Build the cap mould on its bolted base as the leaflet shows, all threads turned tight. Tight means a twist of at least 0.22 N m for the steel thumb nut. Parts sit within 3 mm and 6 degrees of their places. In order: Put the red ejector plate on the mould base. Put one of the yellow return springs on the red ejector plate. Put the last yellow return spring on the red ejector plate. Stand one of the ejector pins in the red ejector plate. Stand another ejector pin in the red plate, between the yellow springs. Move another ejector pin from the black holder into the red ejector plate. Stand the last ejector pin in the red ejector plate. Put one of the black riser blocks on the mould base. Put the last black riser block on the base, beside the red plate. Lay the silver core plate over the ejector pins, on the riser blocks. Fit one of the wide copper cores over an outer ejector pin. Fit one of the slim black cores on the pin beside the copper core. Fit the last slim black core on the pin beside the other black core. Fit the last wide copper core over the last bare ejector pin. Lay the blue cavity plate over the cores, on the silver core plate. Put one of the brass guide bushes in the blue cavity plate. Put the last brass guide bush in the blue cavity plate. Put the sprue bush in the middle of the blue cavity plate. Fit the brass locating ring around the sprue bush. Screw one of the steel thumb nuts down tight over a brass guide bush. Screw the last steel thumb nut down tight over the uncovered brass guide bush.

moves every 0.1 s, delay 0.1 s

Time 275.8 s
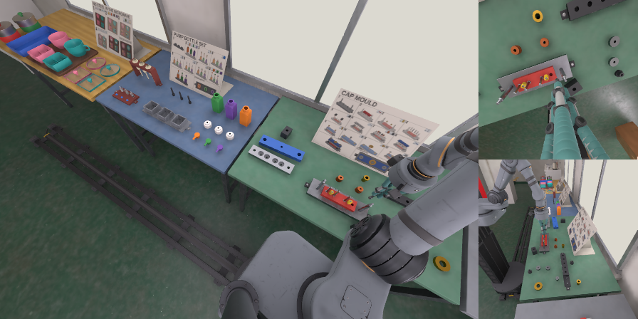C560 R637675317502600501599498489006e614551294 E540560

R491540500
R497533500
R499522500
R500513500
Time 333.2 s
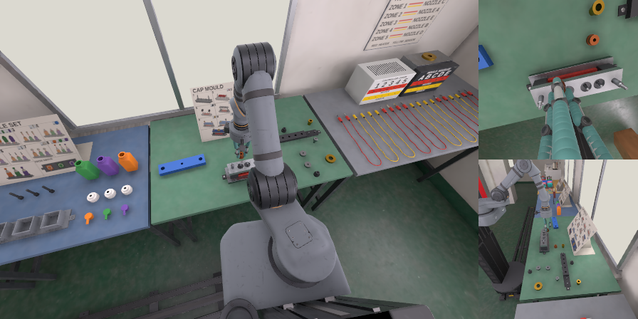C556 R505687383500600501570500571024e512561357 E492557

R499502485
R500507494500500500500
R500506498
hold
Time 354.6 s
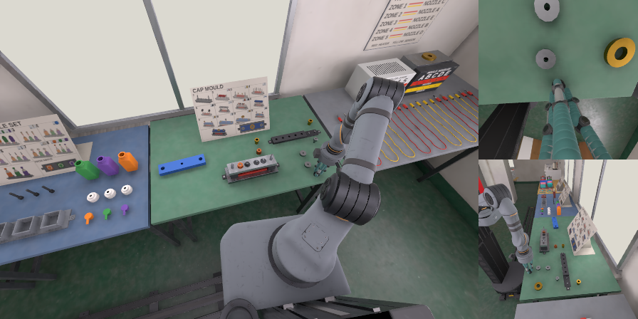C556 R605714376500600500553500585017e598584359 E492557

R500499500
R500497500
R500493500
R500485500
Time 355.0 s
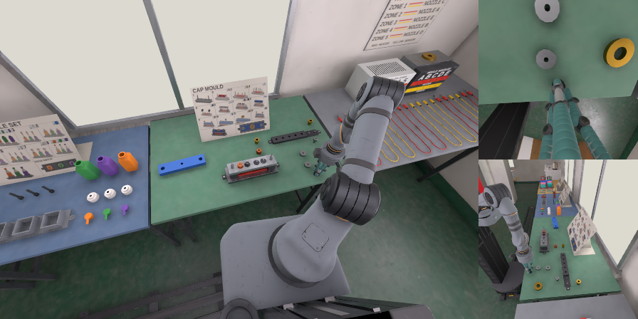C556 R605713376500600500553500585017e598583359 E492557

R500475500
R497465500
R492458500
R481458501
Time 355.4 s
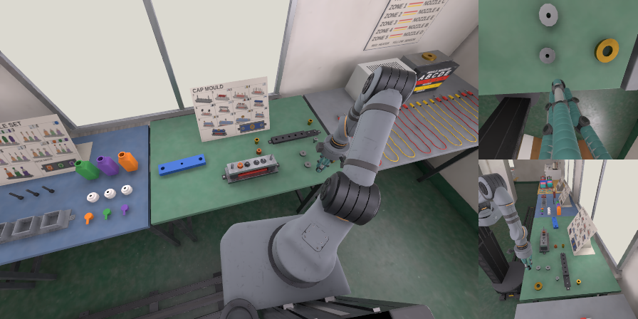C556 R604701376500600501554499584017e596574356 E492557

R469464502499501501500
R459474504499502500500
R453483504499502500500
R450490504500502500500
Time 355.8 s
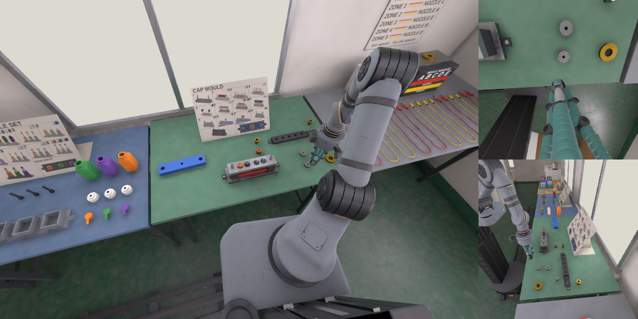C556 R590686377501600501555499583017e585561351 E492557

R450493504500502501500
R450493504500502501500
R450493505500502500500
R450493504499502500500
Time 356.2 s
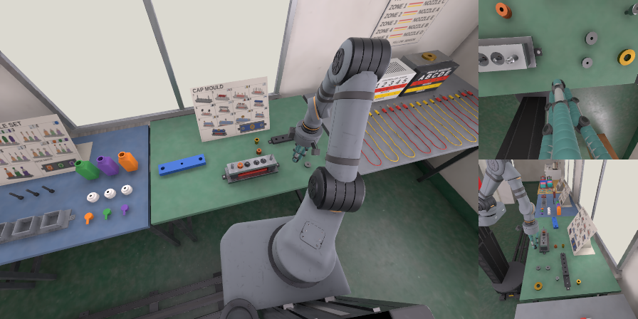C556 R568683378500600501558499582017e568556352 E492557

R449493504499502501500
R450493504500502501500
R451493504500502500500
R451495504
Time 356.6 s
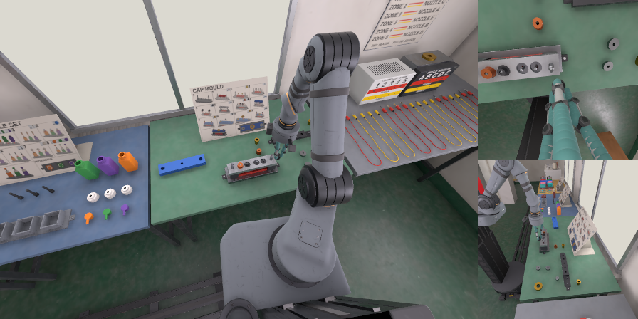C556 R545680379500600500561500580017e552554353 E492557

R452501505500501500500
R461510504
R475518502501501501500
R488520501
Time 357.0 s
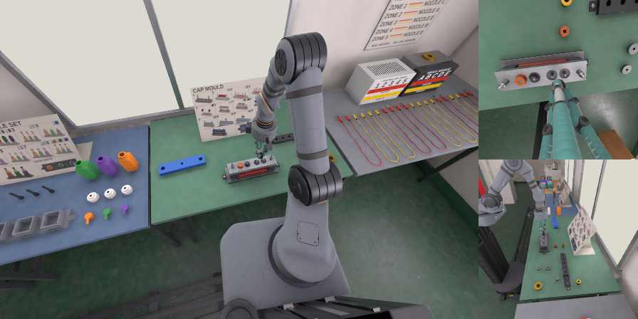C556 R527682381501600500562500579017e537555354 E492557

R497516500
R500509500
hold
R500500500
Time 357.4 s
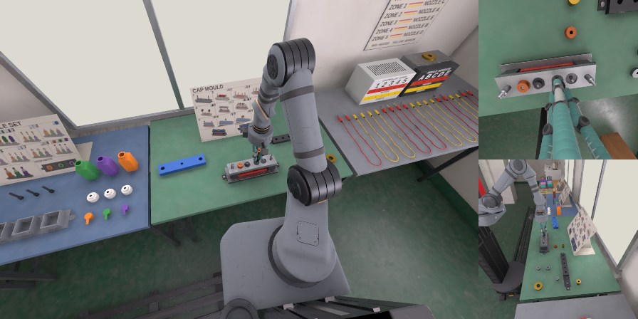C556 R525688381500600500562500578017e533560358 E492557

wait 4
R501500500
hold
hold
hold
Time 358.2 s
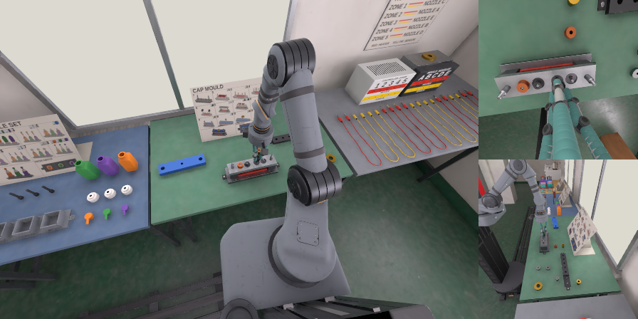C556 R525688381500600501562500578017e533560358 E492557

hold
R500502499
R500504499
R500505499
R500505500
